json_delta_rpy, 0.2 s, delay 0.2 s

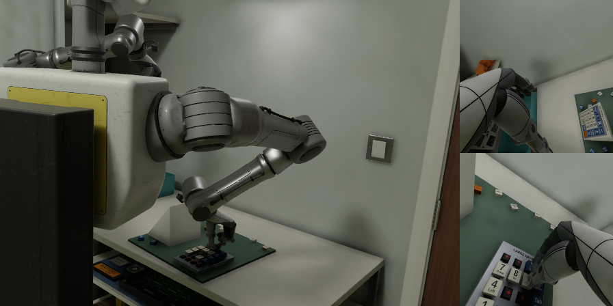R 535 -127 46, 0 0 -100, 84 -54 0, 0, tips 18 43 122, 20 56 124, 7 47 79, -10 44 71. L 591 159 493, 0 0 -100, -100 0 0, 104, tips 9 10 133, 25 -112 135, 6 -113 135, -11 -113 131. Base. Camera -667 -537 621, 93 30 -20, 32 -94 7

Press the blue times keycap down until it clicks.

{"right": {"position": {"x": -0.3, "y": -0.1, "z": -5.7}, "middle": {"middle_x": 0.1, "middle_y": 0.1, "middle_z": -1.3}, "ring": {"ring_x": 0.0, "ring_y": 0.5, "ring_z": -1.8}}}
